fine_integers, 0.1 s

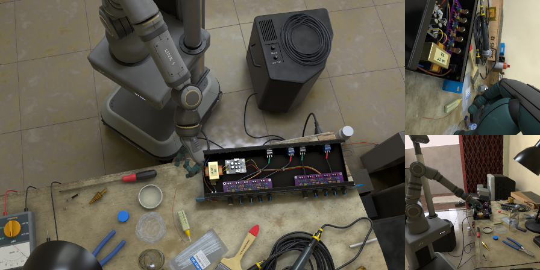R 310 383 794, 64 -16 -75, 23 97 -1, 18, tips 13 18 105, 13 61 105, 5 36 63. Camera 464 552 1806, -25 -17 -95, -56 83 0
31042,38332,79404,2777,24097,-1195,1794,1284,1792,10456,1257,6074,10508,498,3620,6271

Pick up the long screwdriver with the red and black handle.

34598,33361,77791,5134,23209,-2392,1809,1289,1784,10486,1277,6101,10515,485,3624,6304
